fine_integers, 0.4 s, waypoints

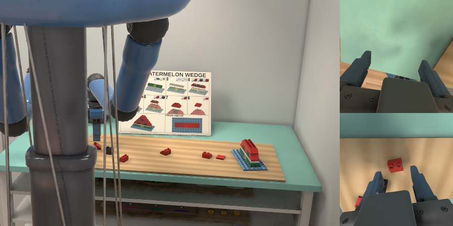R 561 -20 66, 0 0 -100, 100 6 0, 53. L 508 195 112, 0 0 -100, 0 -100 0, 94. Base. Camera -1262 -208 767, 95 -6 -31, -5 -100 4
56051,-1973,6577,21487,22867,-29,5346,50769,19513,11213,31405,-6,-3,9400,0,0,0

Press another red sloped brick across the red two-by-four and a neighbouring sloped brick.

56014,-2071,2886,21085,23255,-37,5346,50804,19409,11219,31418,-6,-3,9400,0,0,0
